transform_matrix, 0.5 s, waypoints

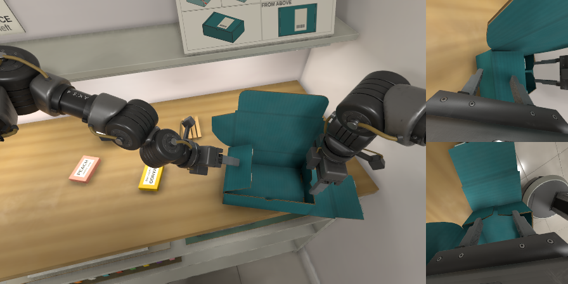R 591 -193 941, 1 5 -100, -98 -22 -2, 65. L 553 41 946, 50 -55 -67, -13 -81 57, 59. Base. Camera 226 -60 1471, 57 24 -79, 37 -93 -2
right matrix: 0.221 -0.975 0.008 0.591 -0.974 -0.221 0.046 -0.193 -0.043 -0.018 -0.999 0.941; gripper: 0.065
left matrix: 0.854 -0.129 0.504 0.553 0.202 -0.811 -0.549 0.041 0.479 0.571 -0.667 0.946; gripper: 0.059
base: 0.000 0.000 0.000

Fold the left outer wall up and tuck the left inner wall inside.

right matrix: 0.222 -0.975 -0.005 0.591 -0.974 -0.222 0.050 -0.194 -0.050 -0.006 -0.999 0.926; gripper: 0.066
left matrix: 0.860 -0.052 0.508 0.559 0.197 -0.884 -0.424 0.025 0.472 0.464 -0.750 0.941; gripper: 0.060
